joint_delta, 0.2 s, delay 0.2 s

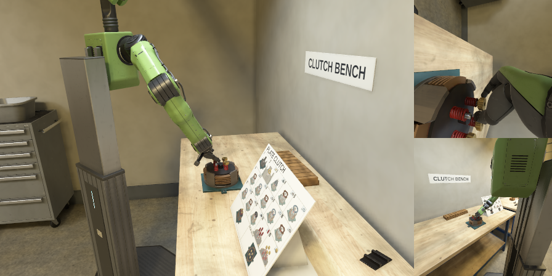R joints -55 59 95 28 -26, 259 -393 113, 73 -15 -67, 21 98 1, 19, tips 14 23 125, 15 70 125, 6 44 67, -10 41 59. Torso joints 930. Base. Camera -692 -1261 646, 69 66 -32, 68 -73 -5

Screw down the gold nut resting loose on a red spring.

R494516496517500501t501500500i500500500m500500506r500499506 T502 B500500500
